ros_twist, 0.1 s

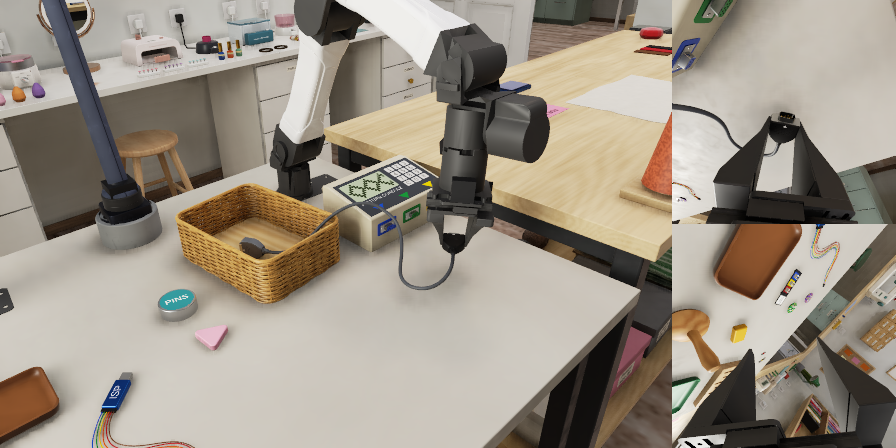R 291 -324 126, 78 16 -61, 28 78 56, 75. L 427 333 51, 7 -13 -99, 76 65 -3, 31. Camera 844 -187 448, -70 52 -49, 61 79 -4

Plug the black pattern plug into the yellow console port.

right_twist: {linear: {x: 0.000, y: 0.000, z: 0.000}, angular: {x: 0.00, y: 0.00, z: 0.00}}
right_gripper: {position: 0.075}
left_twist: {linear: {x: -0.033, y: 0.086, z: 0.000}, angular: {x: -0.01, y: -0.01, z: 0.74}}
left_gripper: {position: 0.021}
